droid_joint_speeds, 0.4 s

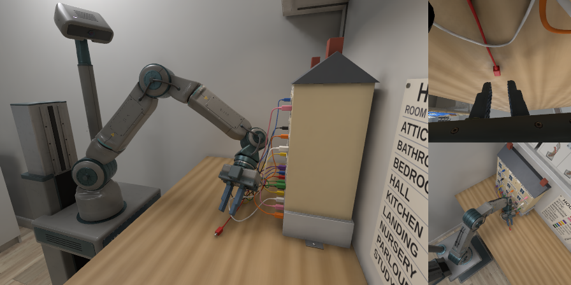R joints -21 34 -11 94 -34 78 132, 544 -22 935, -20 -68 -71, 96 -28 0, 23. Torso joints 435. Base. Camera 680 -521 1268, -31 91 -26, 95 32 -2

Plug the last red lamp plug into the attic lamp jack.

[0.03, 0.01, -0.03, 0.20, -0.07, -0.23, 0.05, 0.79, 0.000, 0.000, 0.000, 0.000]
